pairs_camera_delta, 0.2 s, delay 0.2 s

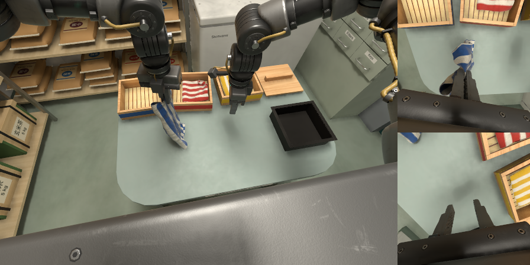R 124 -98 670, 1 49 87, 8 -87 49, 40. L -104 -106 584, 1 49 87, 99 9 -6, 3. Camera 687, 0 -49 -87

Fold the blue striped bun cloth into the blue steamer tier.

R: position x=+0 y=+0 z=+0 | L: position x=-22 y=-37 z=-31 rotation rx=+2.4 ry=-1.3 rz=-1.4 grip=-3
